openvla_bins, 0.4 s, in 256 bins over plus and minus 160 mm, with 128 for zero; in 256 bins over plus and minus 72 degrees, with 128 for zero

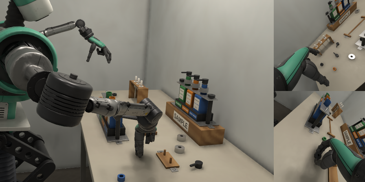R 10 220 976, -6 96 26, -4 -26 96, 23, tips 15 28 124, 23 66 125, 6 66 125, -10 40 61, -21 40 55. L -218 -173 1524, -7 96 27, -99 -5 -9, 96, tips 15 12 123, 24 -106 124, 6 -107 125, -10 -40 66, -22 -39 59. Base. Camera 1293, 6 -96 -27

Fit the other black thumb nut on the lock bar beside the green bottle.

115 80 137 130 103 121 21 129 130 127 128 128 128 128 128 128 128 129 126 128 129 126 128 128 128 128 128 128 255 128 128 128 128 128 128 128 128 128 128 128 128 128 128 128 128 128 128
